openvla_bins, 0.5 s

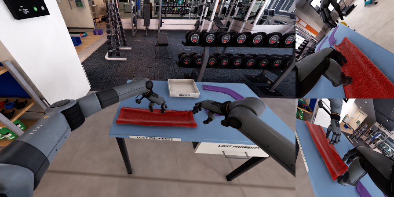R 277 93 609, -9 64 76, -48 -70 53, 52, tips 17 13 124, 27 81 125, 6 81 125, -16 81 121. L 59 76 742, 1 71 71, -100 -4 6, 46, tips 17 -16 124, 26 -78 124, 6 -78 125, -15 -78 121. Base. Camera 1404, 0 -75 -66

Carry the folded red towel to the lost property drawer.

128 128 128 128 128 128 139 128 128 128 128 128 128 128 128 128 128 128 128 128 151 148 128 128 128 123 128 128 128 128 128 128 128 128 128 128 128 128 128 128 128
